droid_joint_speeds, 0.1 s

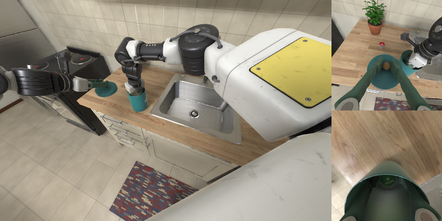R joints 119 -2 -111 48 -67 11 -56, 725 -55 42, 16 6 -98, 34 -94 0, 50. L joints 89 31 -47 96 -61 -25 -97, 733 87 211, 59 -57 -57, -69 -72 0, 19. Torso joints 477. Camera 180 -29 554, 59 -24 -77, -38 -92 0

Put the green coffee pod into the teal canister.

[0.11, 0.16, 0.12, 0.37, -0.02, -0.18, 0.16, 0.60, 0.00, 0.00, 0.00, 0.01, 0.00, 0.00, 0.01, 1.00, 0.000]
